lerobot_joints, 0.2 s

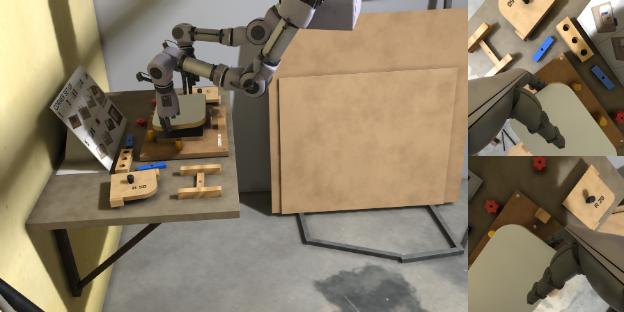R joints 41 -12 53 5 -99 80, 575 -83 134, -28 74 -62, 18 -59 -79, 96, tips 15 -12 123, 26 105 125, 5 105 125, -11 40 66, -27 38 59. L joints 24 -8 81 7 -101 115, 559 149 132, 26 -74 -62, 23 -58 78, 96, tips 15 12 123, 26 -107 124, 5 -108 125, -11 -40 66, -27 -38 59. Torso joints 658. Base. Camera -204 1624 876, 28 -82 -50, -95 -30 -5
{"right_j1.pos": 40.5, "right_j2.pos": -11.9, "right_j3.pos": 53.3, "right_j4.pos": 5.4, "right_j5.pos": -99.4, "right_j6.pos": 79.7, "right_grip.pos": 100, "right_thumb_x.pos": 14.9, "right_thumb_y.pos": -12.0, "right_thumb_z.pos": 123.1, "right_index_x.pos": 25.8, "right_index_y.pos": 104.6, "right_index_z.pos": 124.7, "right_middle_x.pos": 5.0, "right_middle_y.pos": 105.4, "right_middle_z.pos": 125.2, "right_ring_x.pos": -11.3, "right_ring_y.pos": 40.0, "right_ring_z.pos": 65.7, "right_little_x.pos": -27.1, "right_little_y.pos": 37.8, "right_little_z.pos": 59.4, "left_j1.pos": 24.1, "left_j2.pos": -7.5, "left_j3.pos": 81.4, "left_j4.pos": 7.1, "left_j5.pos": -100.8, "left_j6.pos": 114.7, "left_grip.pos": 100, "left_thumb_x.pos": 14.7, "left_thumb_y.pos": 12.3, "left_thumb_z.pos": 123.0, "left_index_x.pos": 26.1, "left_index_y.pos": -107.1, "left_index_z.pos": 123.7, "left_middle_x.pos": 5.0, "left_middle_y.pos": -107.7, "left_middle_z.pos": 124.7, "left_ring_x.pos": -11.3, "left_ring_y.pos": -39.8, "left_ring_z.pos": 65.7, "left_little_x.pos": -27.1, "left_little_y.pos": -37.9, "left_little_z.pos": 59.2, "t1.pos": 658.2, "forward.pos": 0.0, "left.pos": 0.0, "turn_left.pos": 0.0}

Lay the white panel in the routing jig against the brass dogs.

{"right_j1.pos": 41.8, "right_j2.pos": -11.7, "right_j3.pos": 45.1, "right_j4.pos": 8.7, "right_j5.pos": -92.6, "right_j6.pos": 78.5, "right_grip.pos": 90, "right_thumb_x.pos": 15.6, "right_thumb_y.pos": -12.5, "right_thumb_z.pos": 123.4, "right_index_x.pos": 23.9, "right_index_y.pos": 89.0, "right_index_z.pos": 128.6, "right_middle_x.pos": 5.0, "right_middle_y.pos": 81.7, "right_middle_z.pos": 126.3, "right_ring_x.pos": -11.4, "right_ring_y.pos": 40.0, "right_ring_z.pos": 65.8, "right_little_x.pos": -27.4, "right_little_y.pos": 37.7, "right_little_z.pos": 59.5, "left_j1.pos": 23.5, "left_j2.pos": -7.1, "left_j3.pos": 76.6, "left_j4.pos": 10.7, "left_j5.pos": -94.7, "left_j6.pos": 114.5, "left_grip.pos": 93, "left_thumb_x.pos": 14.8, "left_thumb_y.pos": 12.3, "left_thumb_z.pos": 123.1, "left_index_x.pos": 25.2, "left_index_y.pos": -100.7, "left_index_z.pos": 125.4, "left_middle_x.pos": 5.0, "left_middle_y.pos": -76.7, "left_middle_z.pos": 125.7, "left_ring_x.pos": -11.4, "left_ring_y.pos": -40.2, "left_ring_z.pos": 65.7, "left_little_x.pos": -27.2, "left_little_y.pos": -37.8, "left_little_z.pos": 59.3, "t1.pos": 658.5, "forward.pos": -0.1, "left.pos": 0.1, "turn_left.pos": 0.0}
